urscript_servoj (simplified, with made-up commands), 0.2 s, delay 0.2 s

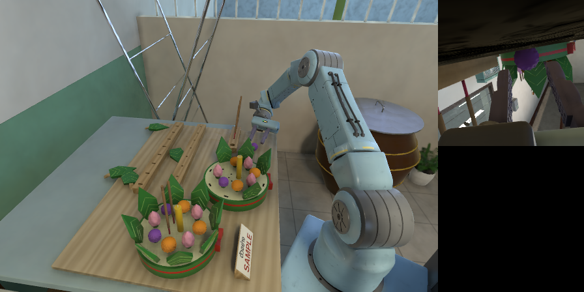R joints 53 58 12 77 -14 118 -9, 467 -284 43, -10 87 -48, -99 -12 -1, 35. Torso joints 441. Base. Camera 121 448 547, 47 -68 -56, -82 -57 1
servoj([0.9315, 1.0201, 0.2088, 1.3438, -0.2471, 2.0632, -0.1533])
rq_move(130)
set_torso([0.441])
set_base([0.000, 0.000, 0.0000])

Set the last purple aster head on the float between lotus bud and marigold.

servoj([0.9282, 1.0204, 0.2067, 1.3724, -0.2252, 2.0394, -0.1522])
set_base([0.000, 0.000, -0.0004])
